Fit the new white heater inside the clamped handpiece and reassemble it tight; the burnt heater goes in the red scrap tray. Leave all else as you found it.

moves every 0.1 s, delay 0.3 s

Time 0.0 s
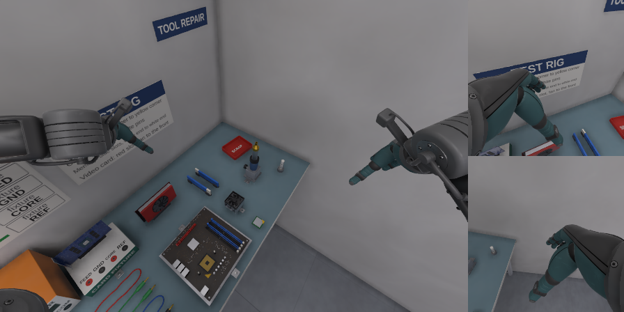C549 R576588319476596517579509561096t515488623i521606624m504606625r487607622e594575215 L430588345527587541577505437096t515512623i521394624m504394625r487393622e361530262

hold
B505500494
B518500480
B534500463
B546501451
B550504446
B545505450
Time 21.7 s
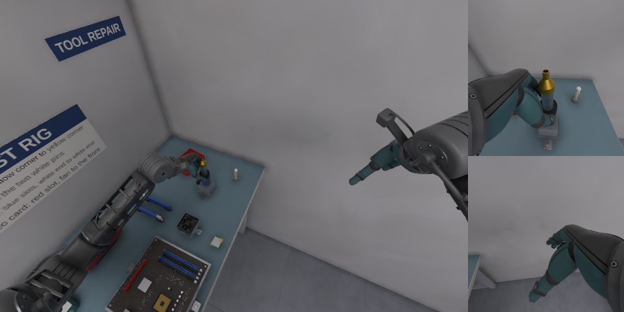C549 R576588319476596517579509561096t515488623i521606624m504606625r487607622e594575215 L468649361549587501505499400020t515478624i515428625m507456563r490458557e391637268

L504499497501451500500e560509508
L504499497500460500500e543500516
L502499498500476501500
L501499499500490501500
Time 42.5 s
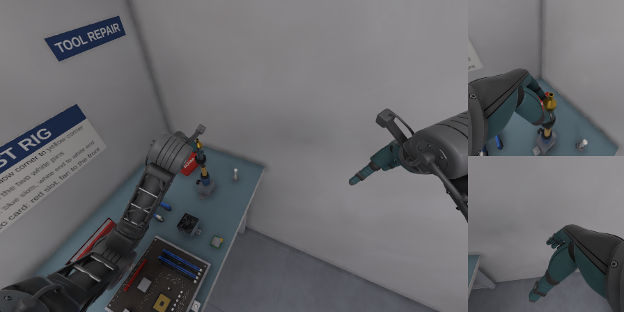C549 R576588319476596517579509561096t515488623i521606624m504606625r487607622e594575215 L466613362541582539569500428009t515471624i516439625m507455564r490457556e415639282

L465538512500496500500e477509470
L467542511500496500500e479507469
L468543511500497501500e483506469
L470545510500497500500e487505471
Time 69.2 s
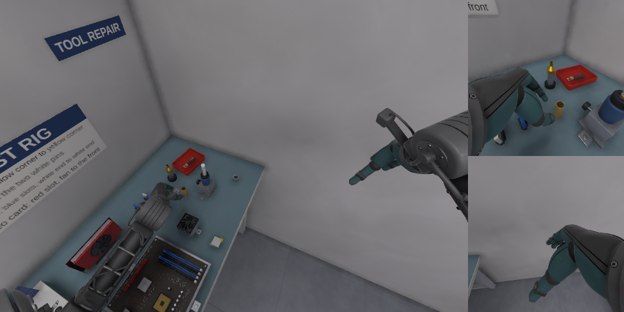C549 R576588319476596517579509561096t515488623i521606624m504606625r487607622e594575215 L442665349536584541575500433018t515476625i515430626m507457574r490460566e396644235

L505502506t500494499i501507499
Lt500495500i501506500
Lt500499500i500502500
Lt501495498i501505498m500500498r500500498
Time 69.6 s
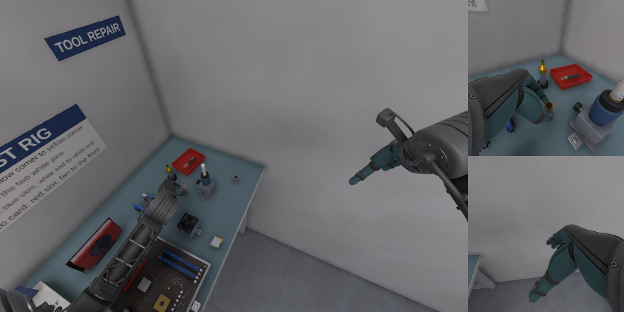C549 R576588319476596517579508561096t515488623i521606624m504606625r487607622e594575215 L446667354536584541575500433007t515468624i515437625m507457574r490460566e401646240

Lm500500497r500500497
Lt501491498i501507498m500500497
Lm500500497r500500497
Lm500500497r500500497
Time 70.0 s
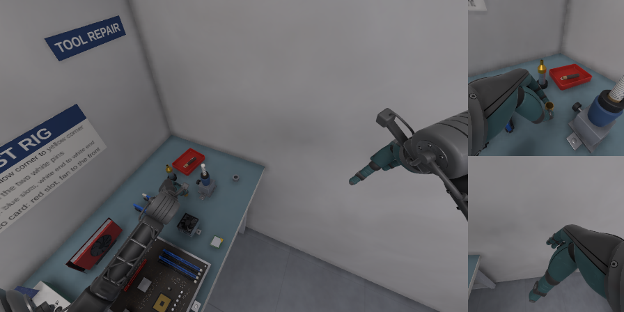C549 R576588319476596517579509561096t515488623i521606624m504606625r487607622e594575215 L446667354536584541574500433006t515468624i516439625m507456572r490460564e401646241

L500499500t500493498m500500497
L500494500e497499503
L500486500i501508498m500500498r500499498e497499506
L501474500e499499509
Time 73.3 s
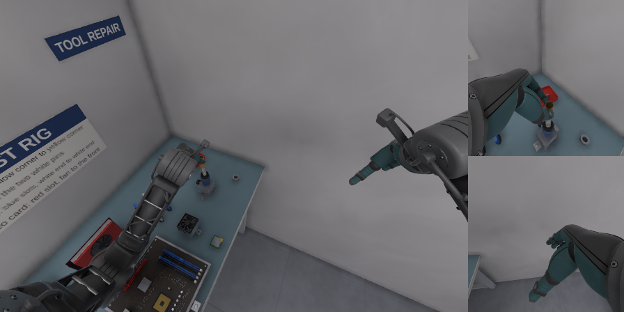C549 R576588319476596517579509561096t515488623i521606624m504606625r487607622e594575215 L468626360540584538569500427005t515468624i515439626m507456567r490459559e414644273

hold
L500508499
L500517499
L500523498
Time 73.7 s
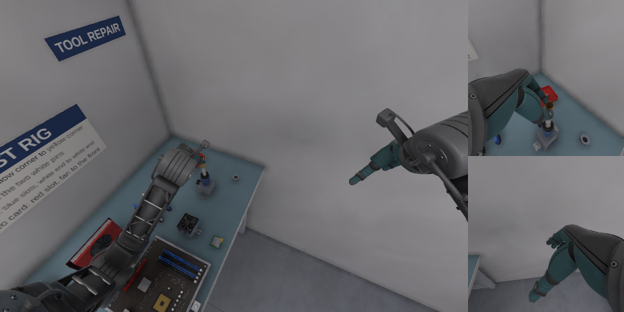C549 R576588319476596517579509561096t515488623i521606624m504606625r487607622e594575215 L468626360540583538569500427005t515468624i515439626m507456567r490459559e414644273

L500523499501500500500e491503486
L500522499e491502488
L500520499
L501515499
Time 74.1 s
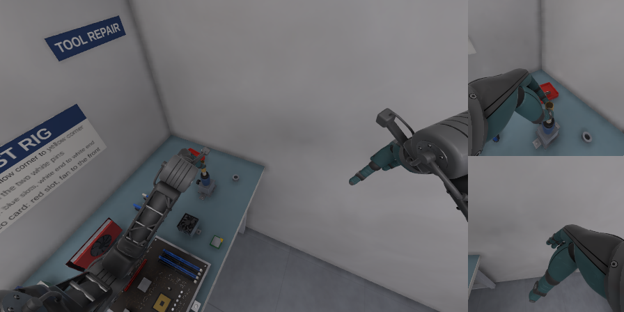C549 R576588319476596517579509561096t515488623i521606624m504606625r487607622e594575215 L468635360540583538569500427005t515468624i515439626m507456567r490459559e412645268

L501510500t502494499i501505499
L500507500t500499500i500502500
Lt499504500i499497500
Lt499507500i499494500
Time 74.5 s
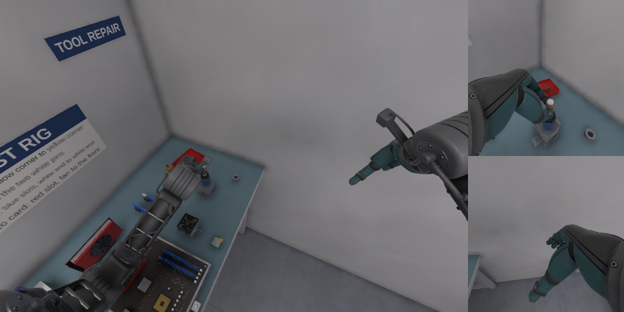C549 R576588319476596517579509561096t515488623i521606624m504606625r487607622e594575215 L468640359540583539569501427004t515467624i515439626m507456567r490459559e410646264

Lt499508500i499492500
Lt500509500i500491500m500500502r500501503
Li500494500m500500505r500501505
Lt500504500r500501506
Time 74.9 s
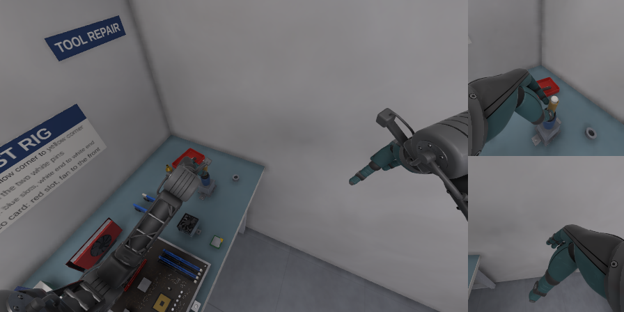C549 R576588319476596517579509561096t515488623i521606624m504606625r487607622e594575215 L468642359540583539569501427009t515470624i515436625m507456567r490459559e410646264

Lm499500505
Lm499500502
Lm500500502r500500501
hold
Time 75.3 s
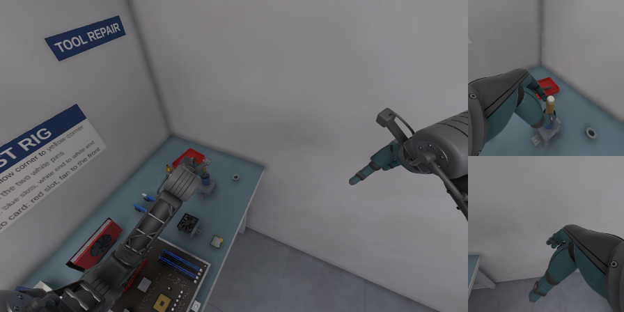C549 R576588319476596517579509561096t515488623i521606624m504606625r487607622e594575215 L468642359540583538569501427018t515476624i515430625m507457571r490460564e410646264

hold
Lm500500501
L498497497
L493491493
L484489489t501502500i500497500
L475493487500499500500
L466502487500498500500t500502500i500498500e476497477
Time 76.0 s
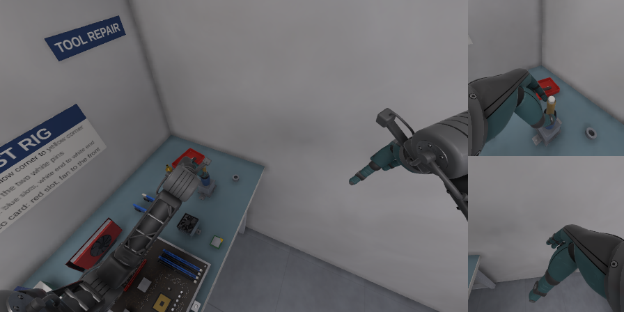C549 R576588319476596517579509561096t515488623i521606624m504606625r487607622e594575215 L467641358540583538569501427019t515477624i515430625m507457574r490460566e410646263

L458511489500497500500e471495468
L453518493500497500500e472494464
L452521497500496499500e476494464
L454523503501496499500e482494470
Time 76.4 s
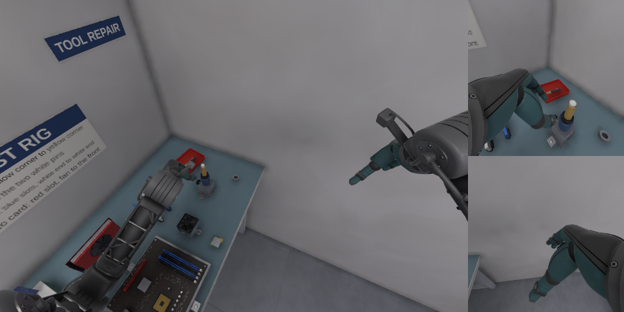C549 R576588319476596517579509561096t515488623i521606624m504606625r487607622e594575215 L455640353539583539570501429022t515479624i515427625m507457574r490460566e403645257

L456525511501495500500e487494479
L461526519501495500500e493496492
L469526527500495500500e498499505
L478522528500496500500e502501512
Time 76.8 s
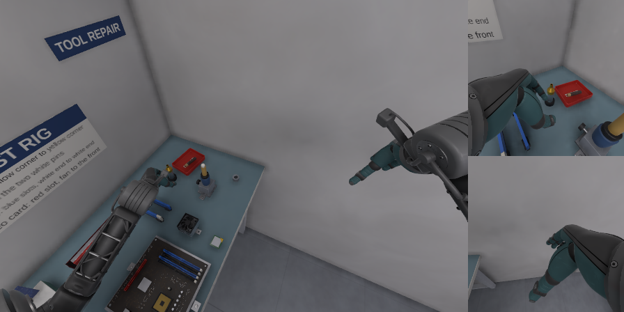C549 R576588319476596517579509561096t515488623i521606624m504606625r487607622e594575215 L432650354538582542575500433022t515479624i515427625m507457574r490460566e391642241

L486515523501497500500e503502513
L493509514e503502508
L498504505500499500500e502501504
hold
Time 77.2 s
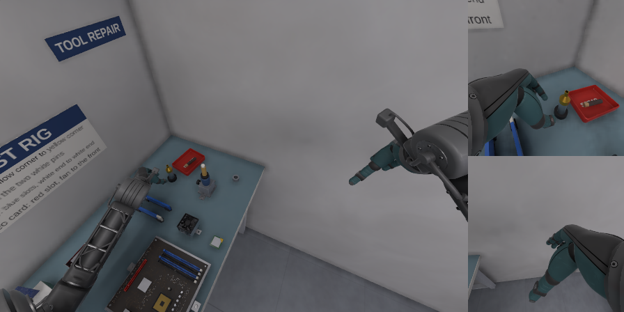C549 R576588319476596517579509561096t515488623i521606624m504606625r487607622e594575215 L422659364536582545578500437022t515479624i515427625m507457574r490460566e391642243

hold
hold
L505504506
L510507512
L511507515
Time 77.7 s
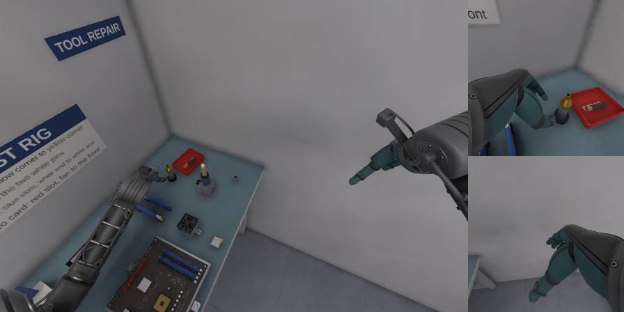C549 R576588319476596517579509561096t515488623i521606624m504606625r487607622e594575215 L421661367535582545579500438022t515479624i515427625m507457574r490460566e392642246

L511506514t500495500i500504500
L509505512
L508504510i500505500
L505502506t500497500i500505500
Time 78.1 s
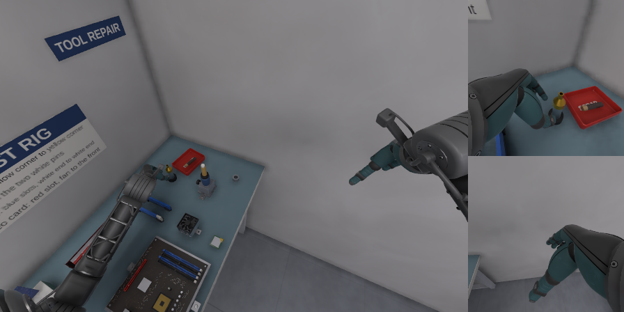C549 R576588319476596517579508561096t515488623i521606624m504606625r487607622e594575215 L425663371535582545579500438022t515479624i515427625m507457574r490460566e396643251

Lt500497500i500505500
Li500505500
Lt500497500i500505500
L500501500t500497500i500505500
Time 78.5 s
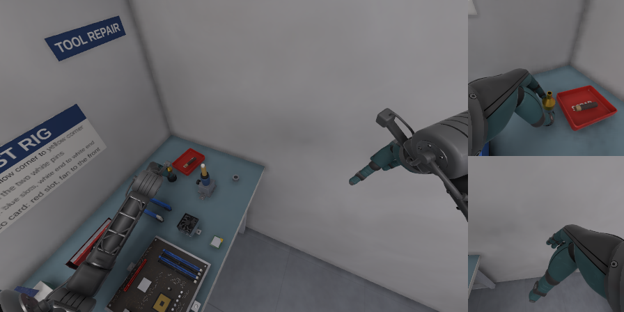C549 R576588319476596517579508561096t515488623i521606624m504606625r487607622e594575215 L428665375535582545579500438015t515474624i515432625m507457574r490460566e398644254

Lt500499500i500501500
Lt500497499i500505498
Lt500493498i501509497m500500497r500500498
L500499500t501489497i502512496r500500497
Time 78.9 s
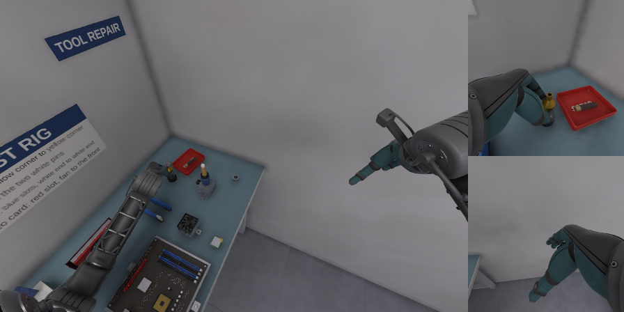C549 R576588319476596517579509561096t515488623i521606624m504606625r487607622e594575215 L428665375535582545579500438010t515472624i515437626m507457574r490460566e398644254

L500493500i502510497m500500497e496498502
L501485499t501489497i502510497m500500497r500500497e495497503
L504476496m500500497r500500497e496498503
L509467491500501499500m500500497e498499503
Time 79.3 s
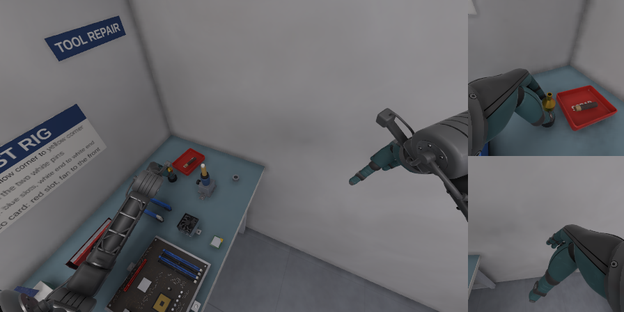C549 R576588319476596517579509561096t515488623i521606624m504606625r487607622e594575215 L428665375535582545579500438009t515471624i515439625m507457572r490460564e398644254

L515460484500502500500m500500497r500500497e499499503
L520457479500503500500e500499504
L524457477500503500500m500500497r500499497e502500508
L526457477500503500500e505500513
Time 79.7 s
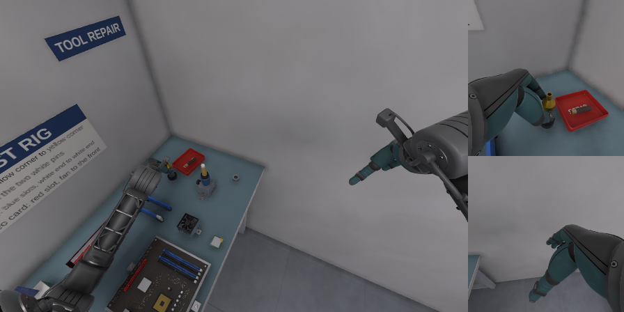C549 R576588319476596517579509561096t515488623i521606624m504606625r487607622e594575215 L430655373536582545578500438008t515471624i516439625m507456569r490460560e396643255

L528457479500503500500m500500497e508499518
L529457481500503500500m500499498r500499499e511498524
L532459483500504500500e514496531
L534461487500504499500e518495536
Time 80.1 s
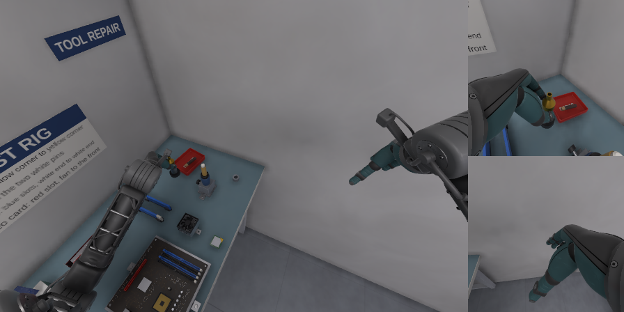C549 R576588319476596517579509561096t515488623i521606624m504606625r487607622e594575215 L441634362538582544576500434008t515471624i516438625m507456565r490459557e398643260

L536469495499504499500i501510497m500499499r500499499e522493536
L536479504499504500500e523492533
L530494512500504500500
L522506515500503500500
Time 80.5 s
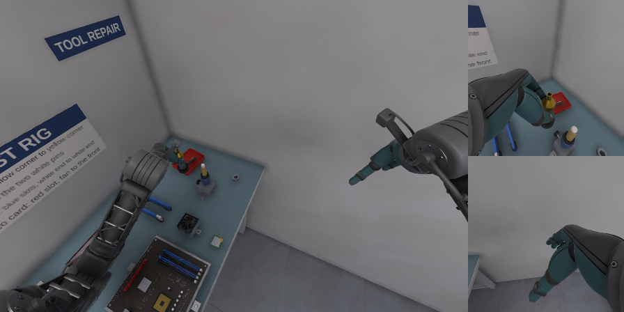C549 R576588319476596517579509561096t515488623i521606624m504606625r487607622e594575215 L455617355540581542572500431009t515471624i516438625m507455563r490458556e406640275

L513512511500502500500
L506513505
L501509501
hold
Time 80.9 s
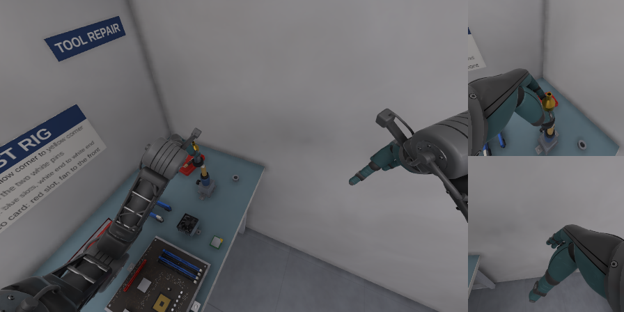C549 R576588319476596517579509561096t515488623i521606624m504606625r487607622e594575215 L467616360541582539569500427009t515471624i516438625m507455563r490457556e412639280

hold
hold
hold
hold
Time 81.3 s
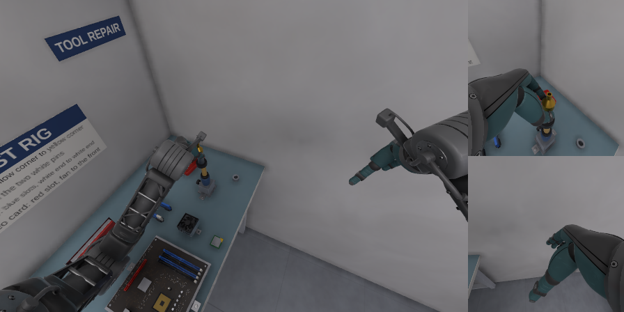C549 R576588319476596517579509561096t515488623i521606624m504606625r487607622e594575215 L467619361542582539568500427009t515471624i516438625m507455563r490457556e411640279

L501500501
L502501501
L503503501
L502504500
L500505500
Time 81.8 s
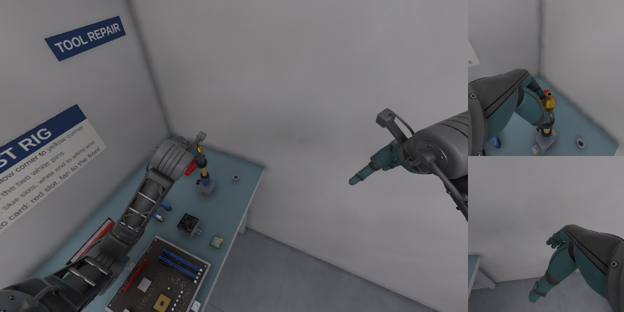C549 R576588319476596517579509561096t515488623i521606624m504606625r487607622e594575215 L468619361542582539568500427009t515471624i516438625m507455563r490457556e411640279

L499505500
L500505500
L500505500
L500506500
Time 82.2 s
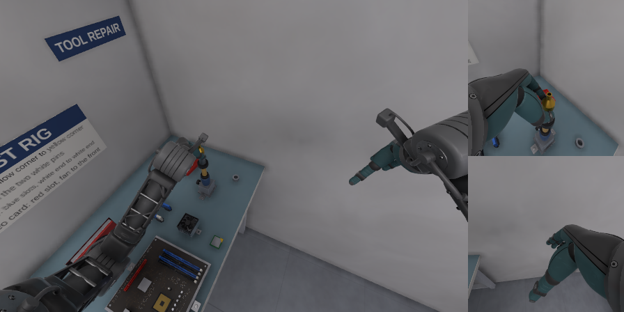C549 R576588319476596517579509561096t515488623i521606624m504606625r487607622e594575215 L468621361542582539568500427009t515471624i516438625m507455563r490457556e411641278

L500506500
L500506500
L500505500
L500504500
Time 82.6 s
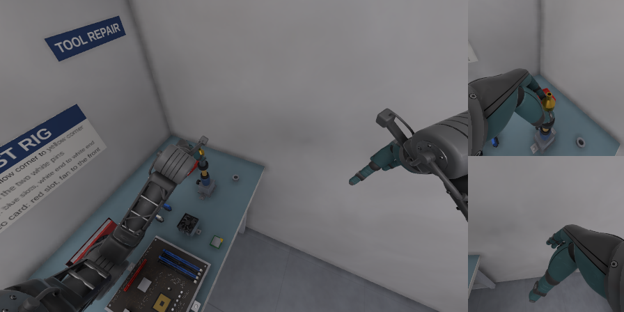C549 R576588319476596517579509561096t515488623i521606624m504606625r487607622e594575215 L468623361542582540568500427009t515471624i516438625m507455563r490457556e411641277

L500504500
hold
L500501500
hold
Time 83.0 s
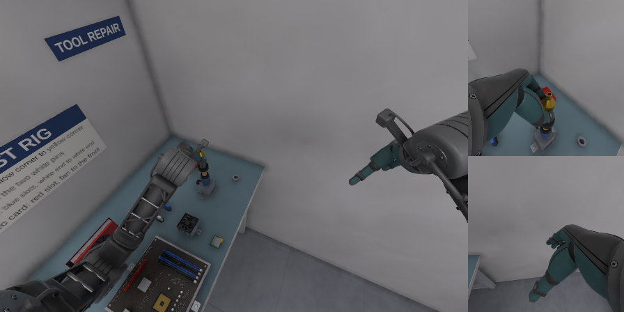C549 R576588319476596517579509561096t515488623i521606624m504606625r487607622e594575215 L468625361542582540568500427009t515471624i516438625m507455563r490457556e410642275

hold
L500507500e495500498
L500514501
L501519501
L501520500
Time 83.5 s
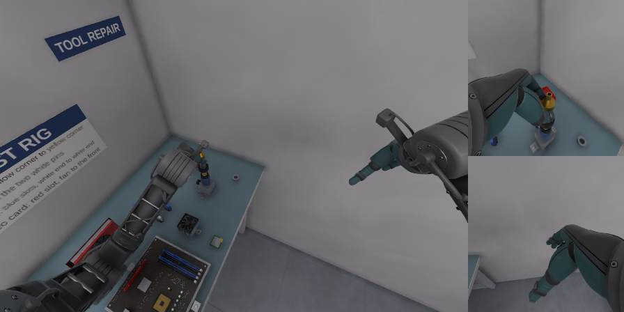C549 R576588319476596517579509561096t515488623i521606624m504606625r487607622e594575215 L468626361542582539568500427009t515471624i516438625m507455563r490457556e410642275

L501521500
L501521500
L501519500
L501518500
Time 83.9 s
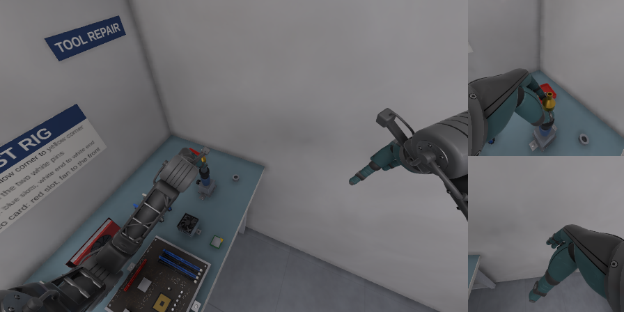C549 R576588319476596517579509561096t515488623i521606624m504606625r487607622e594575215 L469633361542582539568500427009t515471624i516438625m507455563r490457556e408643271

L501515499
L500511498t499493498i501507498e496499497
L500507498t499499500i500502500
Lt500503500i500499500
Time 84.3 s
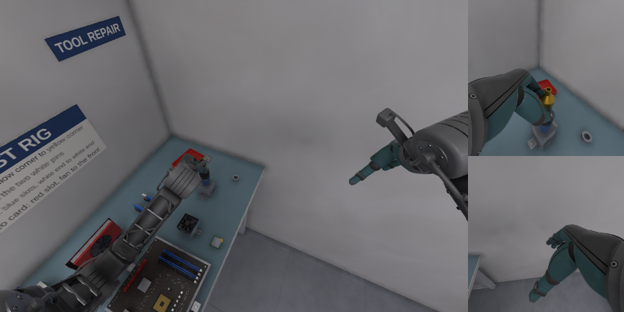C549 R576588319476596517579508561096t515488623i521606624m504606625r487607622e594575215 L469641362542581540568500427008t517470624i516439625m507455563r490457556e407644267

L499503498t500505500i500496500
Lt500507500i500495499
Lt499514501i499484500m500501505r500502504
Li499484500m500502507r500503506
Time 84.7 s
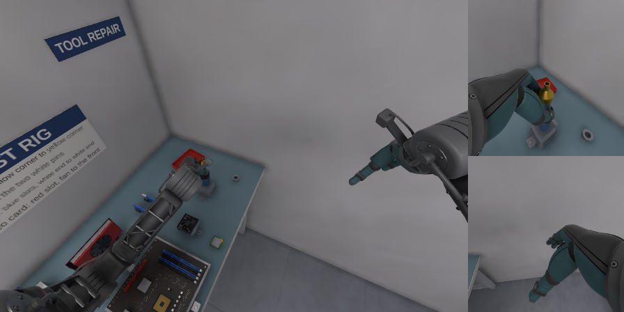C549 R576588319476596517579509561096t515488623i521606624m504606625r487607622e594576214 L469644361542582540568500427008t517469623i516438626m507455563r490457556e406644266

Li499490500m500501508r500502508
Lt499503500m499500506
Lm499500505r500500504
Lt499501500
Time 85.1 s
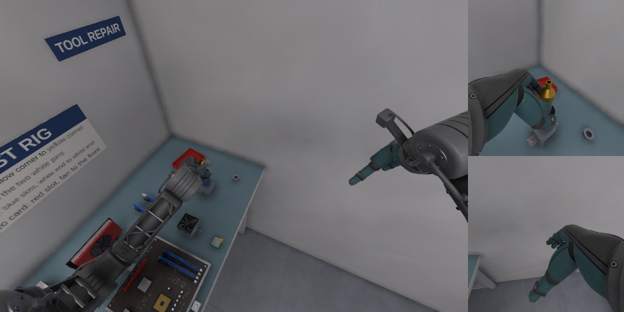C549 R576588319476596517579509561096t515488623i521606624m504606625r487607622e594575215 L469644361542582539568500427027t516482624i515424625m507456567r490459559e406644266

Lr500500502
hold
hold
L499503499499494501500i500501500
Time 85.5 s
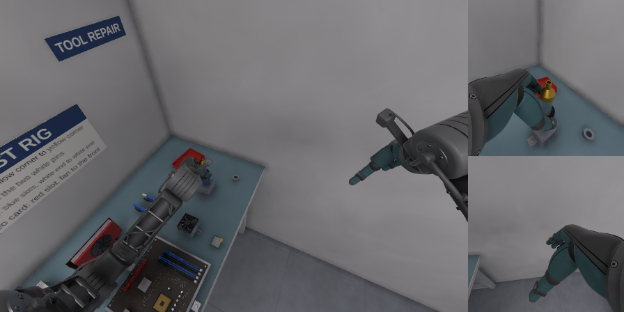C549 R576588319476596517579509561096t515488623i521606624m504606625r487607622e594575215 L469644361542582539568500427032t515485624i515421625m506457574r490460566e406644266

L498505498498488502500
L500506498497486502500
L501506500497486502500
L501506500497485502500
L502505500498485502500
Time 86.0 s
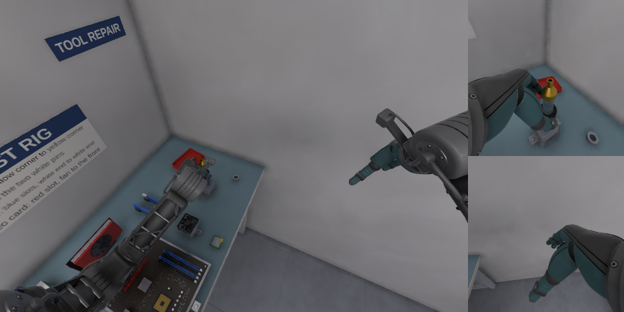C549 R576588319476596517579509561096t515488623i521606624m504606625r487607622e594575215 L468645361536583542576500435031t515485624i515421625m506457574r490460566e409645266

L503504499498485502500
L502503499498486501500e518499508
L501502500499492500500
hold
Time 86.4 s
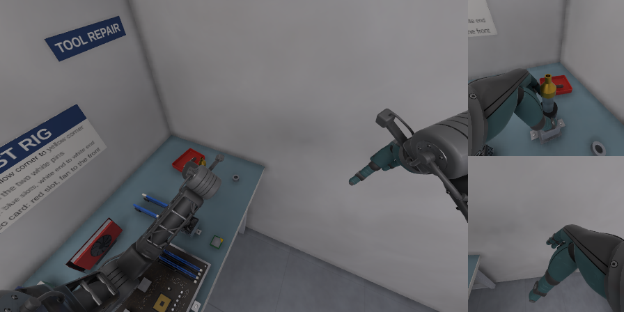C549 R576588319476596517579509561096t515488623i521606624m504606625r487607622e594575215 L468648361524586546588500453031t515485624i515422625m506457574r490460566e419646269

hold
hold
L500499500t500495500i500505500
L501499500499500500500
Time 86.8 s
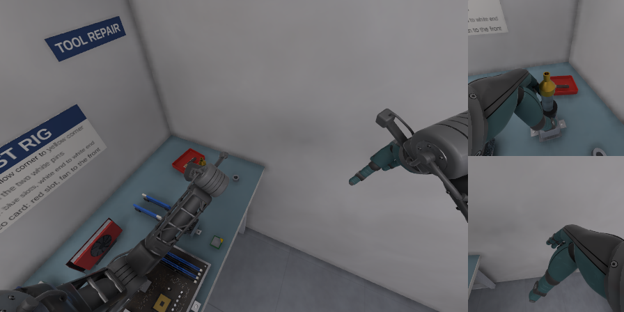C549 R576588319476596517579509561096t515488623i521606624m504606625r487607622e594575215 L469649361519586547593500462031t515485624i515422625m506457574r490460566e423646271

Lt500495500
Lt500496500i500504500
Lt500496500i500504500
L499500500500502500500t500496500i500501500
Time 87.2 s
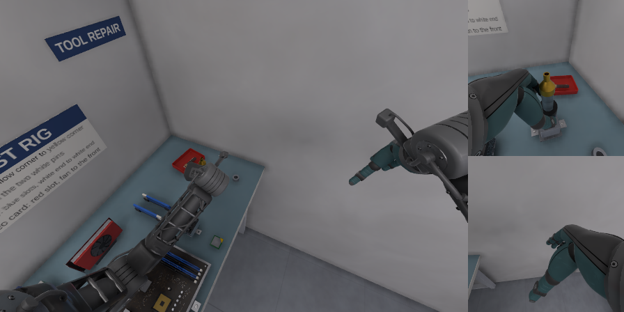C549 R576588319476596517579509561096t515488623i521606624m504606625r487607622e594575215 L469648361519587546593500462026t515481624i515425625m506457574r490460566e424646271

L499500500500513500500t500500499
L497501501500527500500t500495499i501505499m500500499r500500499
L495502503500542500500t500492498i501511498m500500497r500500497e443493490
L496501504500552500500t500488498i501513498e432483493
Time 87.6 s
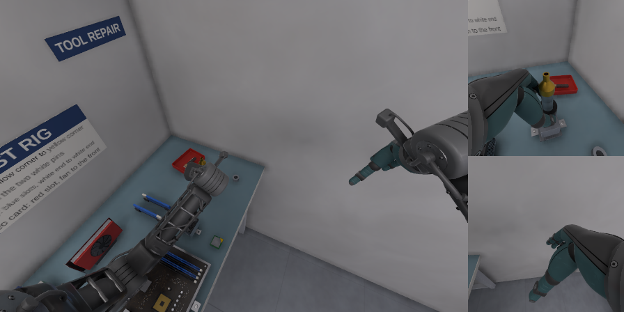C549 R576588319476596517579509561096t515488623i521606624m504606625r487607622e594575215 L469648361520587545591500459022t515478625i515426625m506457574r490460566e423646271

L497499504500554500500t500487498m500500497r500500497e434475499
L499500503500551500500m500500497r500500497e443469506
L500500503500548500500m500500497
L501500504500547499500t500489498m500500497r500500497
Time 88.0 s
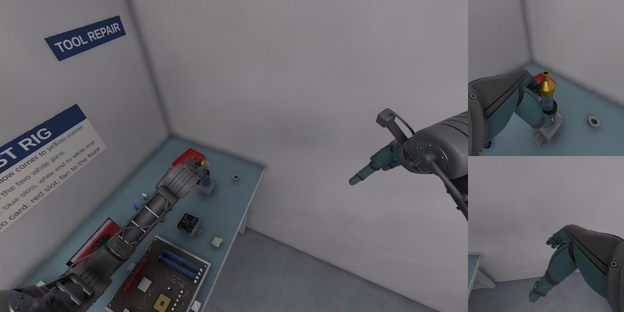C549 R576588319476596517579509561096t515488623i521606624m504606625r487607622e594575215 L468649361545587519540499408021t516478624i515428625m506457571r490460563e396639268

L501501504499546499500m501500497r500499497e476466528
L501501503499545499500e492473532
L502501503499545499500m500500497r500499497
L503501503500545499500
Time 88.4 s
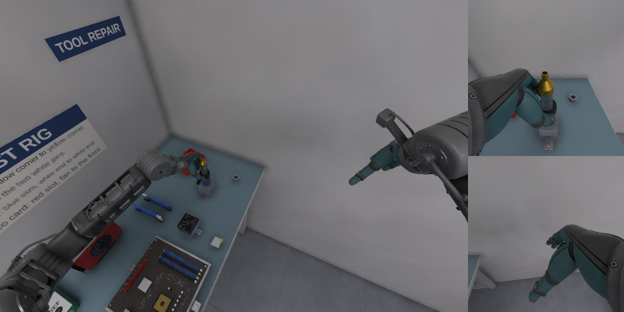C549 R576588319476596517579509561096t515488623i521606624m504606625r487607622e595575215 L468649362548587490480499402020t516477624i514427625m506457567r490460560e382628274

L503500502500541499500
L503500501500530500500t499492498i501508498m500499499r500499499
L501500499500504500500t499498500i500502500m500500501r500500501
L499500498500479500500t500501500i500498500
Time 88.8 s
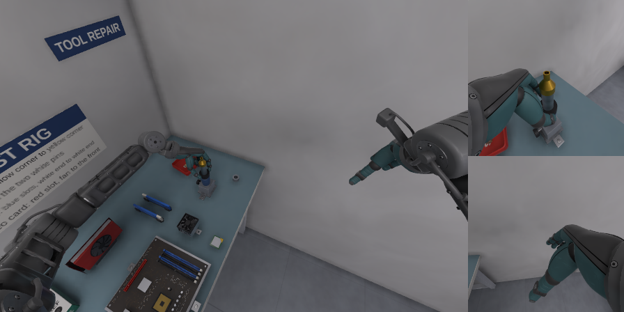C549 R576588319476596517579508561096t515488623i521606624m504606625r487607622e594575215 L468648362533587462425500434020t516477624i515428625m506456564r490459557e383618289

L497500496500464501500t501502500i500495500e472505469
L498500496500459501500t501505500i500494500e474506466
L500499496500458500500t500508500i500492500m500500504r500501504e482509467
L500499496501457499500t499506500i500495500m500500506r500501506e495517470
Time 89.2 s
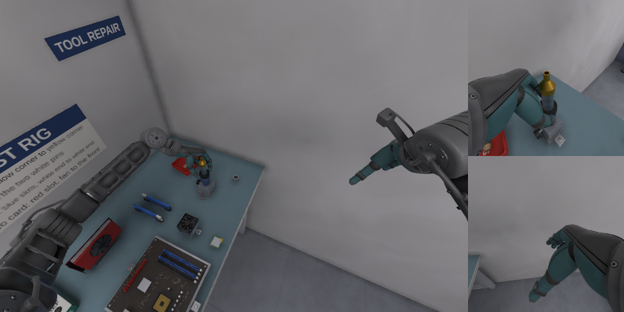C549 R576588319476596517579509561096t515488623i521606624m504606625r487607622e594575215 L468648362536587466434499425024t516479624i515425625m506456565r490459557e382618288

L500500496501457499500i500498500m500500506e509527472
L500500496500456499500t499493500i500505500m500500506r500500505
L501500497500453500500t499494500
L502500498500451500500t500494500i501505500
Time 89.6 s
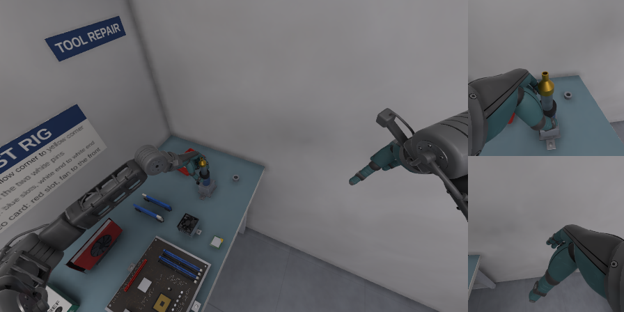C549 R576588319476596517579509561096t515488623i521606624m504606625r487607622e594575215 L468648361549587495490500401034t516486624i515419625m506457570r490460563e379625275

L503500497500446500500t500496500i500505500
L504500496500443500500t500496500i500505500e571525509
L506500497500451500500t500501500i500505500e565514514
L505499498500465501500i500505500e549506513
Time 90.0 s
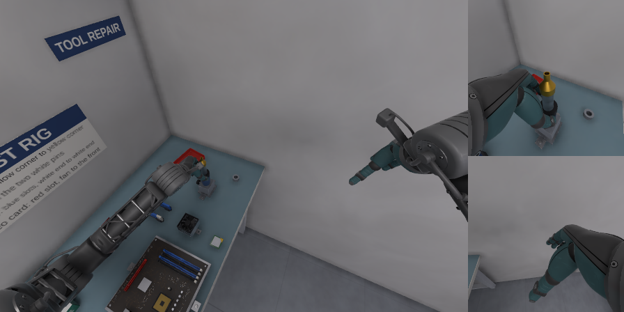C549 R576588319476596517579509561096t515488623i521606624m504606625r487607622e594575215 L468648361544587524549500413025t515480625i515424625m506457574r490460566e392637270

L501500500499493501500t501496499i501504499
L499501501499520501500t501490498i501508498m500500498r500500498
L496502502499542501500t501486497i502513497m500500497r500500497e444489491
L496501503499554501500m500500497e429478492
